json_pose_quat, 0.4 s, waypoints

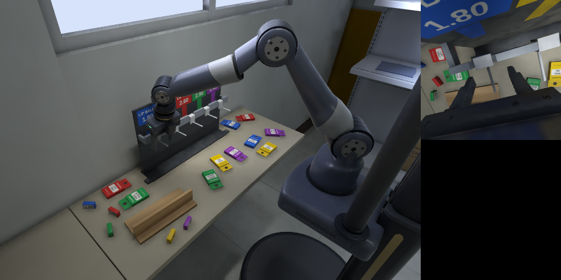R 564 315 180, 19 0 -98, 1 -100 0, 64. Base. Camera -53 747 737, 54 -60 -59, -73 -68 2
{"arm": {"position": [0.564, 0.315, 0.180], "rotation": [0.002, 0.995, 0.003, 0.097], "gripper": 0.064}, "base": [0.000, 0.000, 0.000]}

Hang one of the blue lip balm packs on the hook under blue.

{"arm": {"position": [0.547, 0.287, 0.217], "rotation": [0.008, 0.996, 0.029, 0.087]}}
